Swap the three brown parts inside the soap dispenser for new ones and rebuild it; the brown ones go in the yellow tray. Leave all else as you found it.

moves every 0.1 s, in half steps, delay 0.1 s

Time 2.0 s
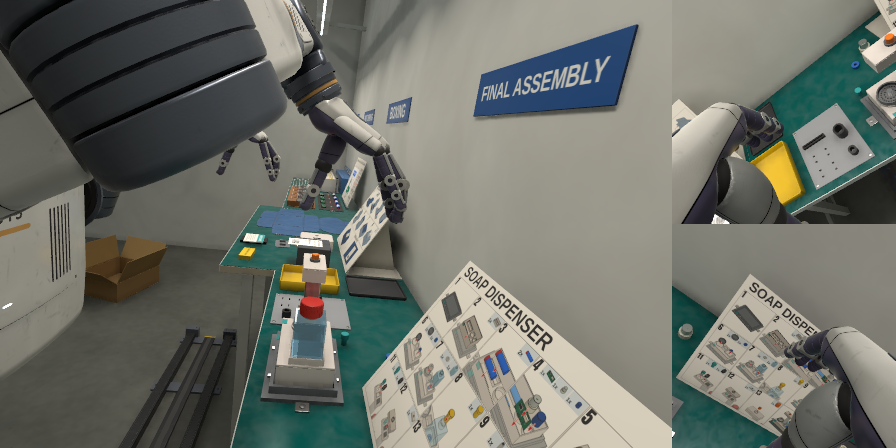C514 R509524384500600500600500507096t515488623i521606624m504606625r487607622l472604602e481495301 L453529479500600500400500493096t515512623i521394624m504394625r487393622l472396602e356516493

hold
R500496500 L500496500
R500484500e500484500 L500484500e500484500
R500466500e500466500 L500466500e500466500
R500450500e500452500 L500452500e502452501
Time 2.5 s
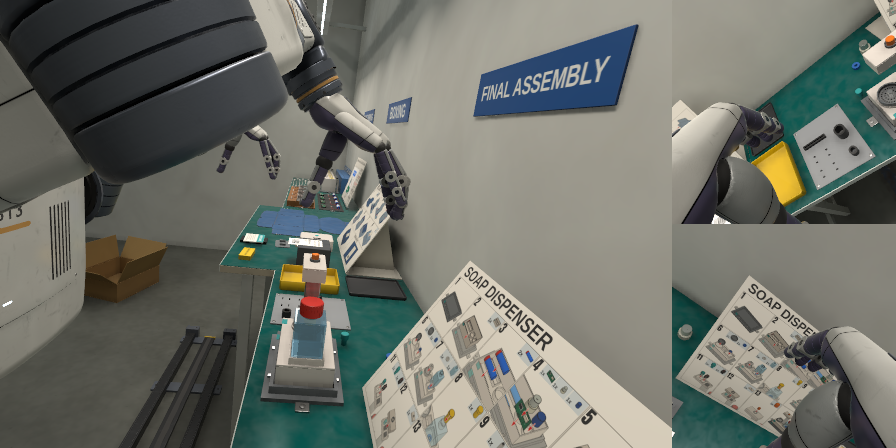C514 R509520384500600500600500507096t515488623i521606624m504606625r487607622l472604602e481492301 L453525479500600500400500493096t515512623i521394624m504394625r487393622l472396602e357513494

R498442499e499448502 L498442499e503450502
R500444500e499448502 L500444500e503450502
R500448500e499450502 L500446500e502450501
R500452500e500452500 L500452500e500452500
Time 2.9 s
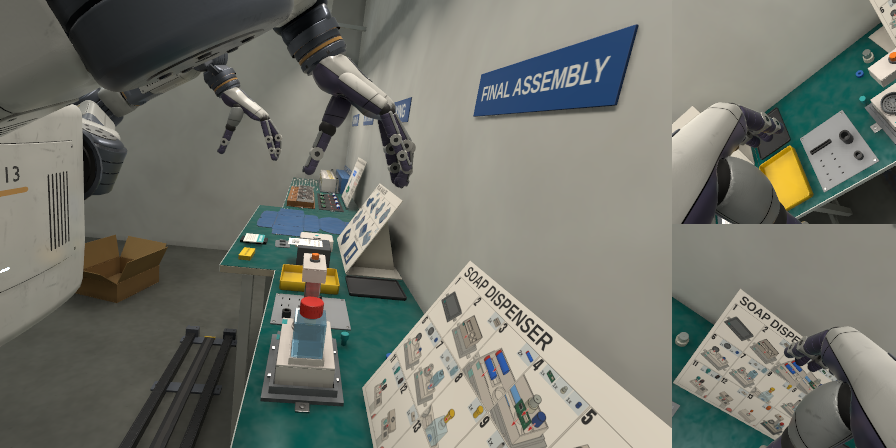C514 R509509384500600500600500507096t515488623i521606624m504606625r487607622l472604602e480481302 L453514479500600500400500493096t515512623i521394624m504394625r487393622l472396602e357503494

R500454500e500452500 L500454500e500452500
R500454500e500452500 L500456500e498452499
R500462500e501456498 L500462500e497454498
R500476500e502468497 L500474500e494464498
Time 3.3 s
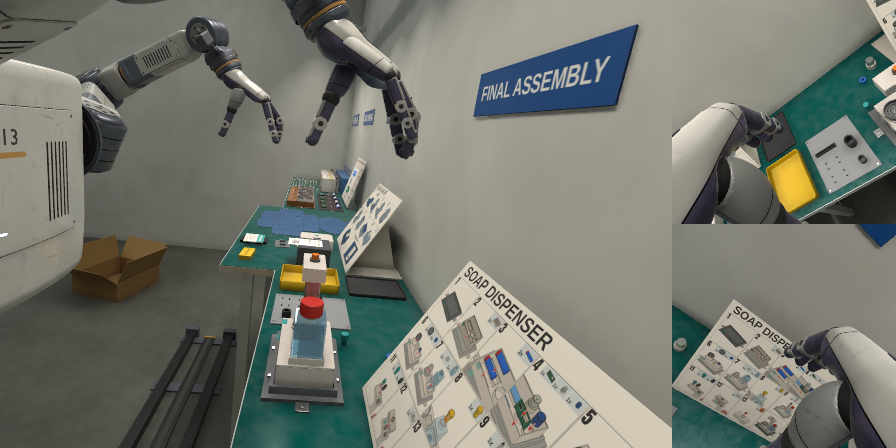C514 R509500384500600500600500507096t515488623i521606624m504606625r487607622l472604602e480472301 L453505479500600500400500493096t515512623i521394624m504394625r487393622l472396602e357494494

L500490500
hold
hold
hold
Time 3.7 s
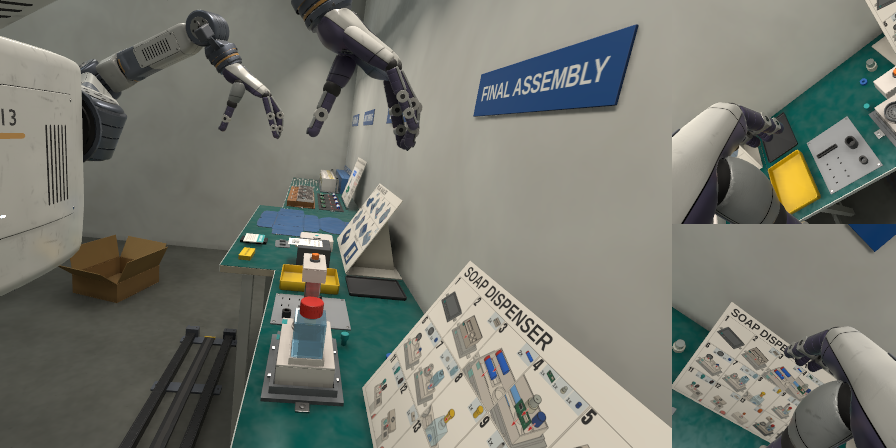C514 R509499384500600500600500507096t515488623i521606624m504606625r487607622l472604602e481470301 L453504479500600500400500493096t515512623i521394624m504394625r487393622l472396602e356492493

R500498500
hold
B500507500
B500519500
B500534500
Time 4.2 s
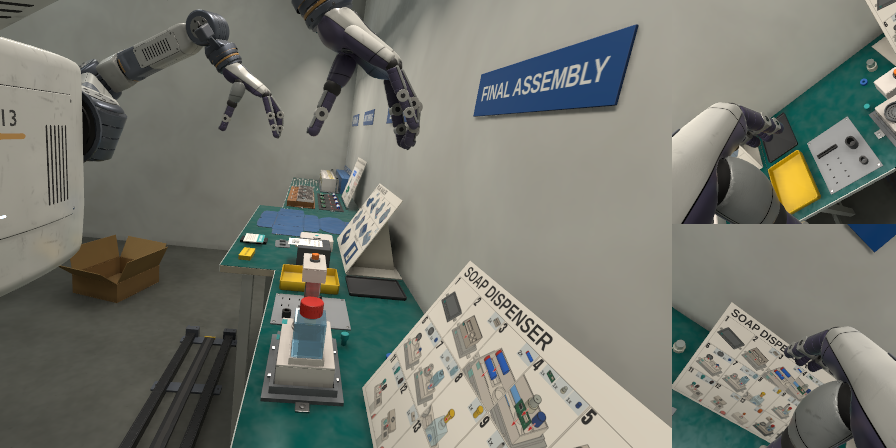C514 R509499385500600500600500507096t515488623i521606624m504606625r487607622l472604602e480470304 L453504479500600500400500493096t515512623i521394624m504394625r487393622l472396602e356492497

B500546500
B500556500
B499562500
B499563500
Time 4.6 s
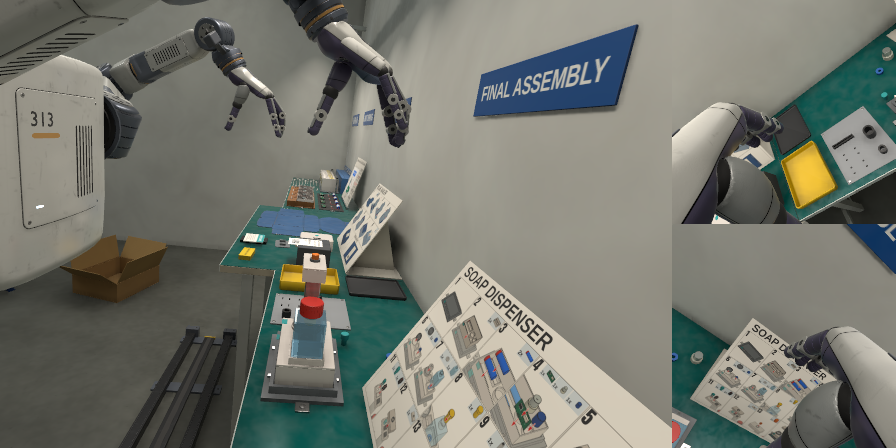C514 R507499410500600500600500507096t515488623i521606624m504606625r487607622l472604602e479470326 L451504504500600500400500493096t515512623i521394624m504394625r487393622l472396602e354492518

B500561500
B500554500
B500544500
B500531500
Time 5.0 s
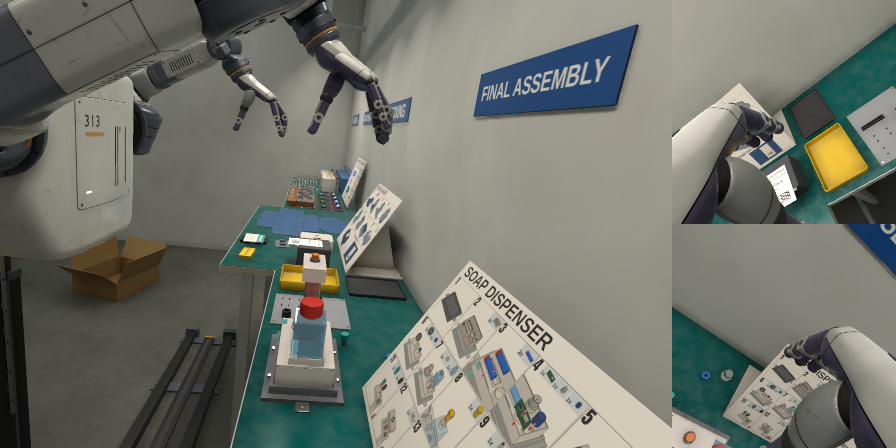C514 R505499434500600500600500507096t515488623i521606624m504606625r487607622l472604602e477470349 L449505528500600500400500493096t515512623i521394624m504394625r487393622l472396602e353492542

B500517500
hold
hold
hold
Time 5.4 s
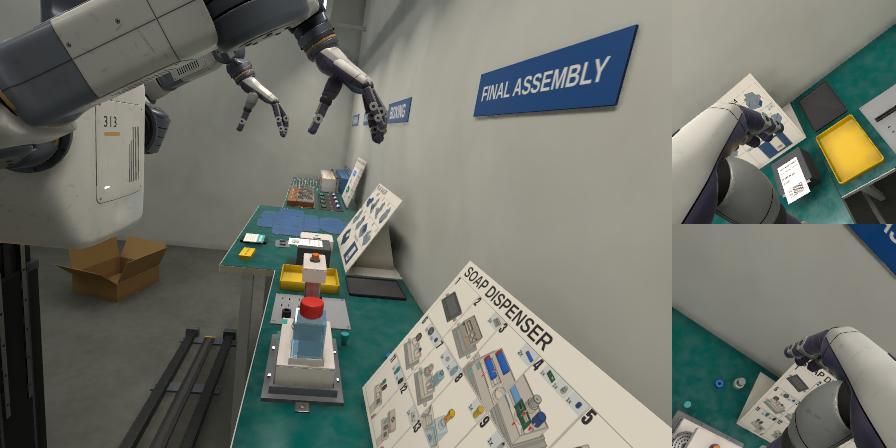C514 R505499437500600500600500507096t515488623i521606624m504606625r487607622l472604602e477470354 L449504532500600500400500493096t515512623i521394624m504394625r487393622l472396602e353492546

hold
hold
hold
hold
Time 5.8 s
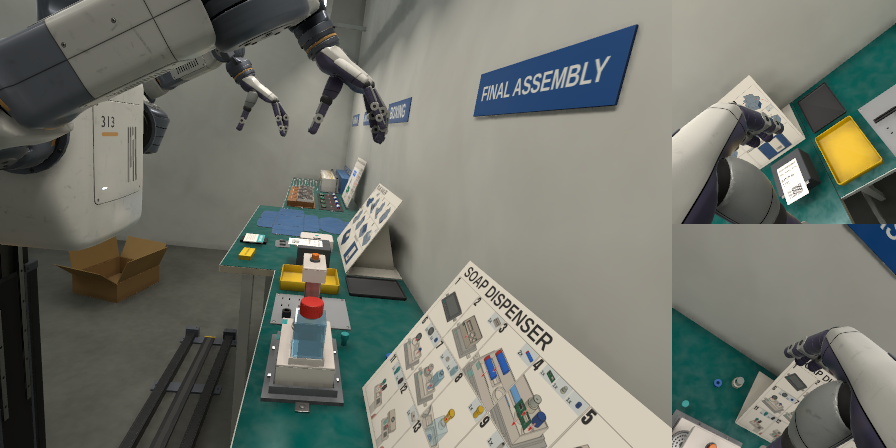C514 R505499437500600500600500507096t515488623i521606624m504606625r487607622l472604602e477470354 L449504531500600500400500493096t515512623i521394624m504394625r487393622l472396602e353492546

hold
E498501
E481506
E452514
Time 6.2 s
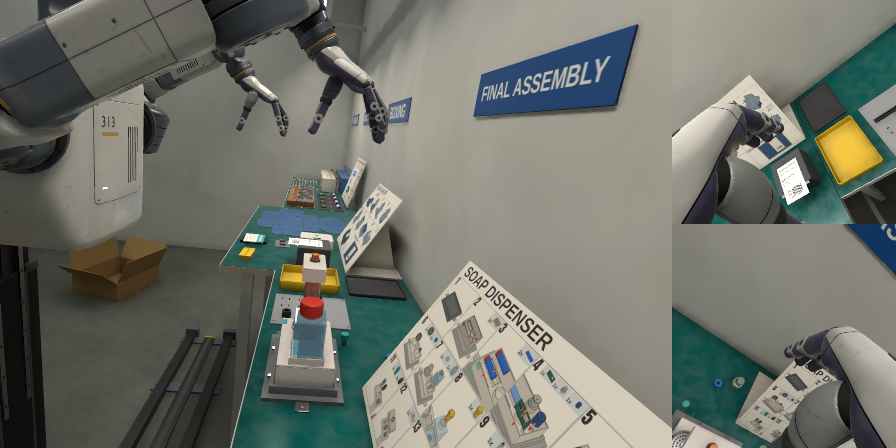C514 R505499437500600500600500507096t515488623i521606624m504606625r487607622l472604602e477470354 L449504531500600500400500493096t515512623i521394624m504394625r487393622l472396602e353492546

E420524
E400530
E399531
E419525
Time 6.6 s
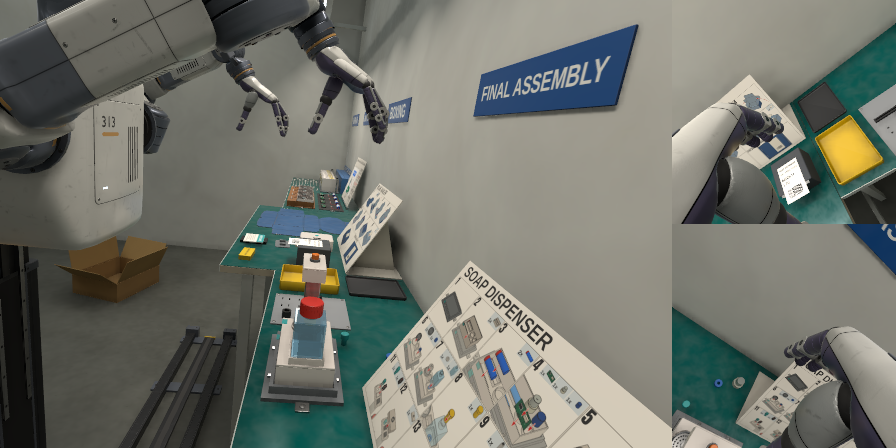C514 R505499437500600500600500507096t515488623i521606624m504606625r487607622l472604602e477470354 L449504531500600500400500493096t515512623i521394624m504394625r487393622l472396602e353492546

hold
hold
hold
hold
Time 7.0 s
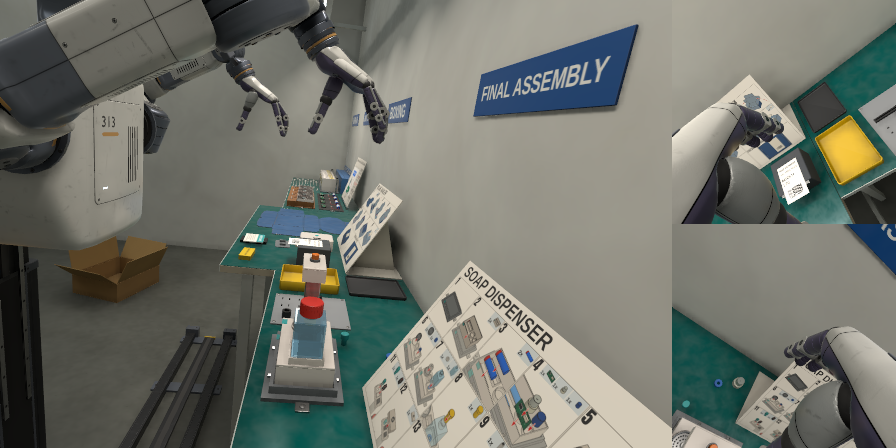C514 R505499437500600500600500507096t515488623i521606624m504606625r487607622l472604602e477470354 L449504531500600500400500493096t515512623i521394624m504394625r487393622l472396602e353492546

hold
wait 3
Ri501500500r500495501
Rm501500500r500472499l501485506
Ri502500500m502500500r501441477l505454502
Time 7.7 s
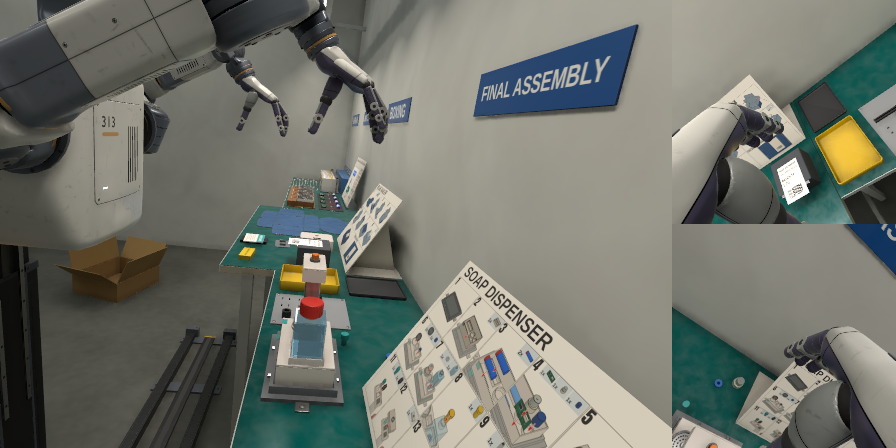C514 R505499437500600500600500507096t515488623i522605624m504606625r487596623l472600605e477470354 L449504531500600500400500493096t515512623i521394624m504394625r487393622l472396602e353492546

Rr502443452l507438477
Rr504470449l505456453
Rl502485461
Rl501501480
